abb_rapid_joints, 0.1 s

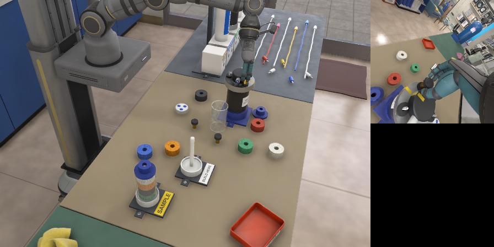R joints -7 56 2 42 -38 83 95, 631 -28 201, 0 1 -100, 14 -99 -1, 32, tips 13 17 105, 18 62 105, 3 62 105. Torso joints 522. Base. Camera 777 -1002 830, -26 70 -66, 93 36 1
MoveAbsJ [-7.0,56.1,1.6,42.1,-38.3,83.3,94.8], vmax, fine, tool0;
g_MoveTo 31.7;
Set_thumb [13.0,17.4,104.5];
Set_index [18.2,61.7,105.1];
Set_middle [3.1,61.7,105.1];
Set_torso [522.0];
Set_base [0.0,0.0,0.0];

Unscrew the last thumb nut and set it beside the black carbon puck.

MoveAbsJ [-7.3,55.6,1.4,43.3,-38.7,82.5,95.1], vmax, fine, tool0;
g_MoveTo 22.3;
Set_thumb [13.0,22.3,104.5];
Set_index [17.2,57.7,105.1];
Set_middle [3.1,56.8,105.1];
Set_base [0.1,0.0,0.0];
